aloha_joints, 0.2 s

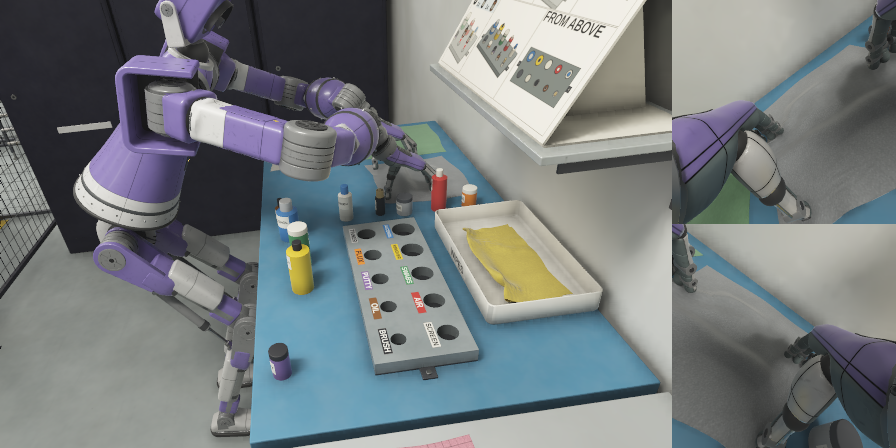R joints 111 39 -97 104 -142 66 -101, 584 -102 14, 5 0 -100, 100 1 5, 96, tips 15 -10 123, 21 105 124, 4 106 125, -13 106 121. L joints 87 33 -67 104 27 -81 63, 580 81 16, 6 1 -100, -100 0 -6, 96, tips 16 5 124, 21 -105 124, 4 -106 125, -13 -107 122. Torso joints 358. Base. Camera 326 -1164 597, 5 85 -52, 99 -11 -8
[1.515, 0.571, -1.165, 1.818, 0.465, -1.408, 1.104, 1.00, 0.016, 0.005, 0.124, 0.021, -0.105, 0.124, 0.004, -0.106, 0.125, -0.013, -0.107, 0.122, 1.930, 0.673, -1.697, 1.811, -2.470, 1.160, -1.762, 1.00, 0.015, -0.010, 0.123, 0.021, 0.105, 0.124, 0.004, 0.106, 0.125, -0.013, 0.106, 0.121, 0.358, 0.000, 0.000, 0.000]

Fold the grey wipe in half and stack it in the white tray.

[1.518, 0.571, -1.162, 1.821, 0.468, -1.413, 1.102, 0.79, 0.015, -0.003, 0.125, 0.021, -0.090, 0.125, 0.004, -0.094, 0.125, -0.013, -0.095, 0.122, 1.933, 0.673, -1.695, 1.815, -2.476, 1.167, -1.756, 0.80, 0.015, 0.003, 0.125, 0.021, 0.089, 0.125, 0.004, 0.093, 0.125, -0.013, 0.093, 0.121, 0.358, 0.000, 0.000, 0.000]
